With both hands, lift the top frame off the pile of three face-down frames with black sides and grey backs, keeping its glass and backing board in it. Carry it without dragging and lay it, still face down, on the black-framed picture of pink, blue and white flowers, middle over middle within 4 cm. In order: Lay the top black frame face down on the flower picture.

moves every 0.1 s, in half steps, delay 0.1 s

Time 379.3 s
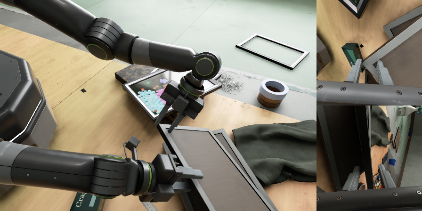C545 R521623307583552520548415521040e405573297 L502621348451584478584538460033e460572386

hold
hold
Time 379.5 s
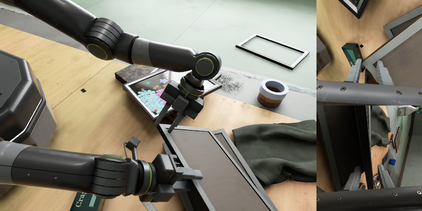C545 R521623307583552520548415521029e406572296 L502621348451584478584538460033e460572386

hold
hold
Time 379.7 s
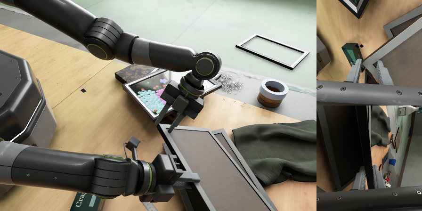C545 R521623307583552520549415521015e406572296 L502621348451584478584538461033e460572386

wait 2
L500500500500500500517
hold
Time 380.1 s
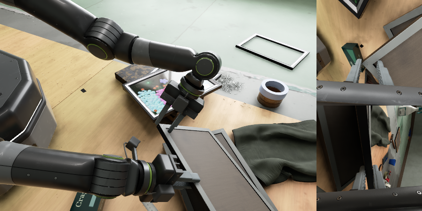C545 R521623307583552520549415521015e406572296 L502621348451584478584538461033e460572386

hold
hold
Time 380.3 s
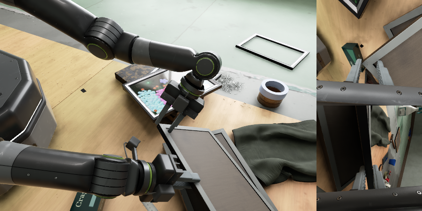C545 R521623307583552520549415522015e406572296 L502621348451584478583538460033e460571386

hold
hold
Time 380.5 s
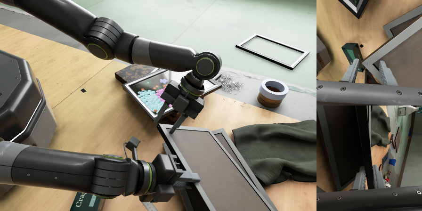C545 R521623307583552520548415522015e406572296 L502621348451584478584538460050e460571386

L502494502497498493500
L505484507491494484500
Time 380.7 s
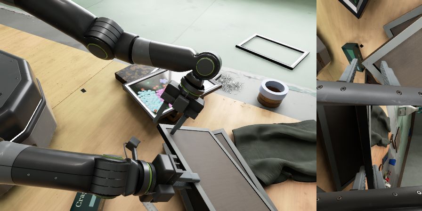C545 R521623307583552520548415522015e406572296 L502621348451584478584538460050e460571386

L506480511487492477500
L502484509484490472500
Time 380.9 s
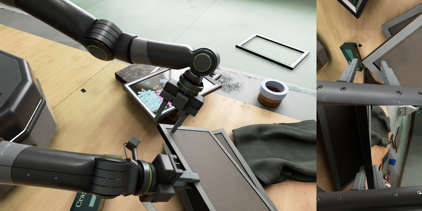C545 R521623307583552520548415522015e406572296 L502619348456586474586532461050e458575390

L499490506484490472500
L495494505484490472500
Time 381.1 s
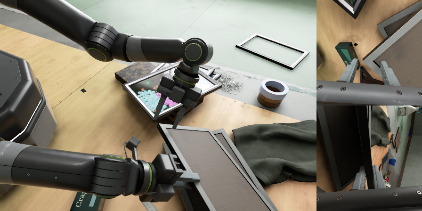C545 R521623308583552520549415522015e406572297 L503617350467589468591520463050e455580397

L495494505484490470500
L495496505484490470500
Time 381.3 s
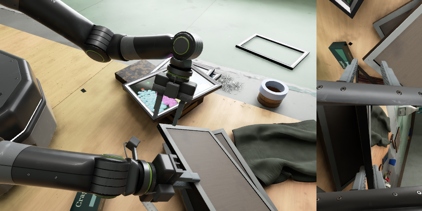C545 R521623308583552520549415522015e406572297 L502617350478589461593508465050e451585403

L493496505484490472500
L493498505482490471500
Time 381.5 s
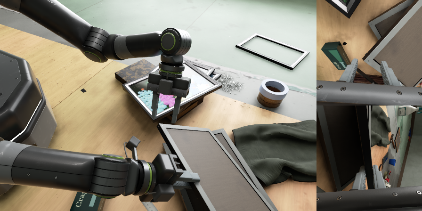C545 R521623308583552520549415522015e406572296 L502616351490589455595495469050e446589409

R500496500 L493498505482490471500
L491500504484490470500
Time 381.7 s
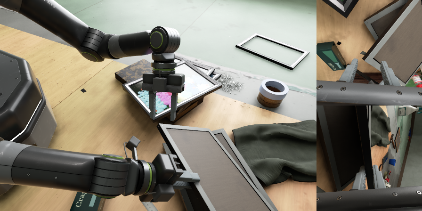C545 R521623308583552520549415522015e406572296 L501616351501586449595483473050e441592415

R500496500500500500500 L491500504484490470500
R502496500500500502500 L491502504484490470500
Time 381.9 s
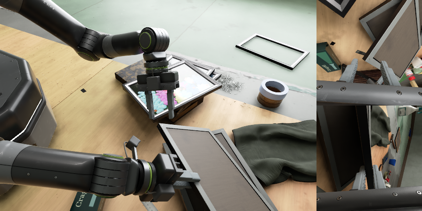C545 R521623308583553520549415522015e406572297 L500615352513582444593471479050e435595420

R502496500 L491502504484490470500
R502496500 L491504502482490471500
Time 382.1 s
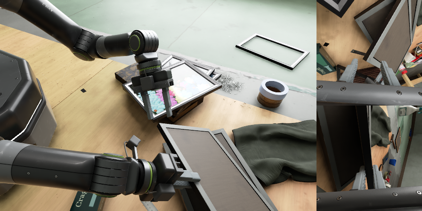C545 R521622308582553520549416522015e406571296 L499615352524576440590459484050e429598425

L493504503482490471500
R500498500500500500500 L493504503484490470500
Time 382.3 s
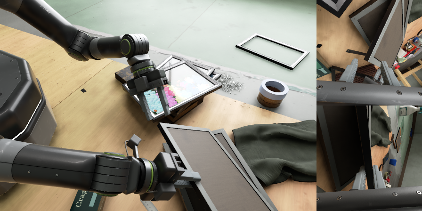C545 R521622308582554520550416522015e407571296 L498616353534569436585449491050e422601428

R500498500 L494506501484488470490
R502496500 L494506499484488470500
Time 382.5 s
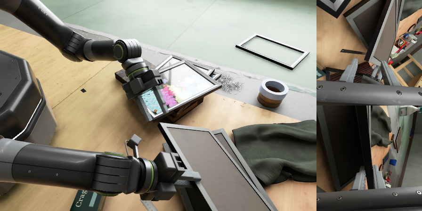C545 R521622308582554520550416522015e407570296 L498616353544560434579439498050e416603430

L496506499484490470500
R500498500500500500500 L496508499484490470500
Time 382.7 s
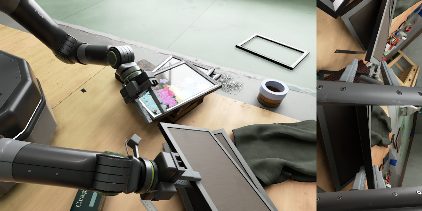C545 R521622308582554520550416522015e407570296 L497617353554550432572431505050e408606430

L497508497484490470500
L499508496484490472500
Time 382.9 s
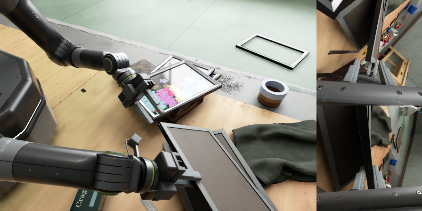C545 R521622308581554520550417522015e407570296 L497618353561540432563424512040e402608429

L500506498488492479500
hold
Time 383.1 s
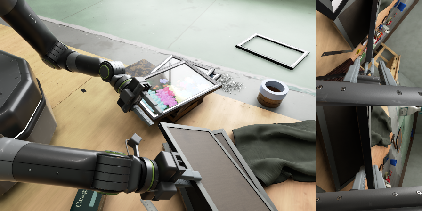C545 R521622308581555520550417523015e407570296 L497618352567529432554418519040e397610427

hold
hold
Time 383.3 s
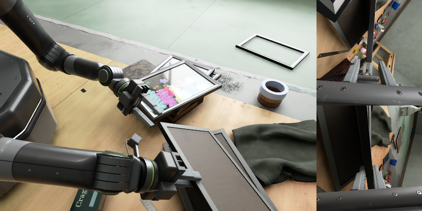C545 R521622308581555520550417523015e407570296 L497619352570524432551417522040e395610426

L513506488
L526512475498500500500
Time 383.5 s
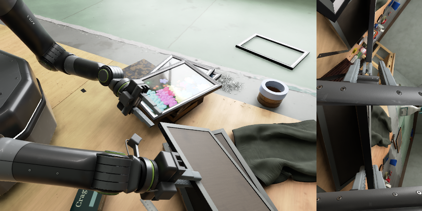C545 R521622308581555520550417523015e407570296 L497619352570524432551417522040e395610426

L532514468
L532512468
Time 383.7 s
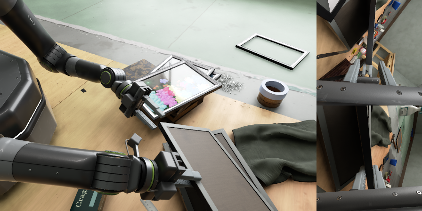C545 R521622308581555520550417523015e407570297 L499620350570524432551417523040e397611422

L526510473
L518508481
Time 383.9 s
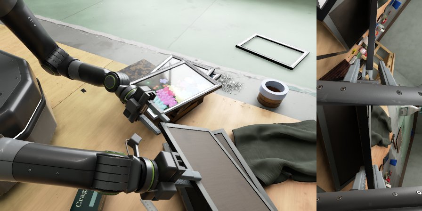C545 R521622308581555520550417523015e407570296 L503621346570524432551417523040e401611418

L510504492
hold
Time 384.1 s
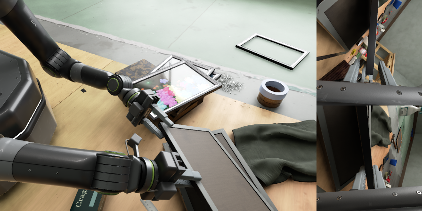C545 R521622308581555520550417523015e407570297 L505622344570524432551417523040e403611416

L500500500
L500500500500500500460
hold
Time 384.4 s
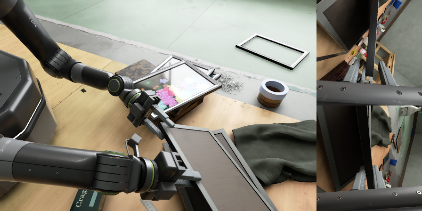C545 R521622308581555520550417523015e407570296 L506622344570524432551417523040e403611416

hold
hold
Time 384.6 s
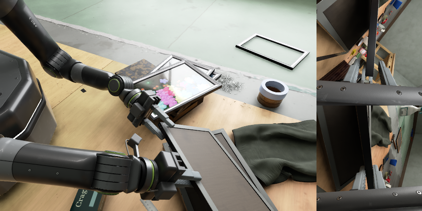C545 R521622308581555520550417523015e407570297 L506622344570524432551417523034e403611416

hold
hold
